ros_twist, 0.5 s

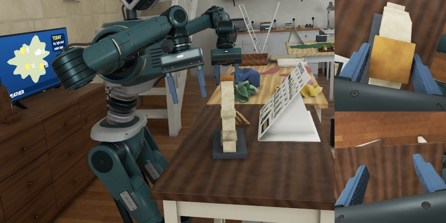R 304 -365 289, 19 -19 -96, -98 -14 -17, 66. L 357 45 247, 7 -49 -87, -99 -13 0, 58. Base. Camera 522 -1350 522, -27 93 -26, 96 26 -7

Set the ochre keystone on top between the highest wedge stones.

right_twist: {linear: {x: 0.000, y: 0.000, z: 0.000}, angular: {x: 0.00, y: 0.00, z: 0.00}}
right_gripper: {position: 0.066}
left_twist: {linear: {x: -0.002, y: 0.008, z: 0.016}, angular: {x: 0.00, y: 0.00, z: 0.00}}
left_gripper: {position: 0.072}
cmd_vel: {linear: {x: 0.000, y: 0.000}, angular: {z: 0.000}}
